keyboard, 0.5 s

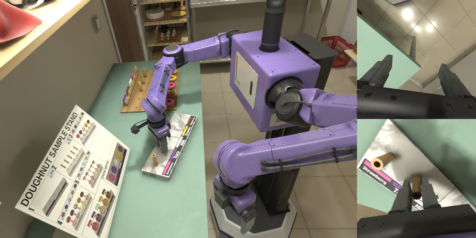R -138 718 676, 0 100 0, -56 0 83, 23. L 82 610 321, 0 100 0, 51 0 -86, 94. Base. Camera 780, -6 65 76, 100 10 0

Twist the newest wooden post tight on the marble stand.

R> e6 x13
